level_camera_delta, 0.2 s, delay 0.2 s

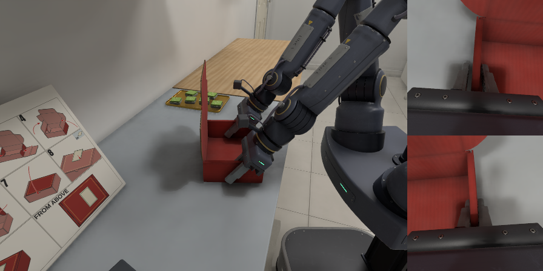R 75 445 739, -62 78 3, 5 0 100, 9. L 61 443 519, -62 79 3, 6 0 100, 21. Base. Camera 468, -1 53 85, 100 2 0

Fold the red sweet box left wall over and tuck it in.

R498509502500503503499 L497487501500500502501 B500500500
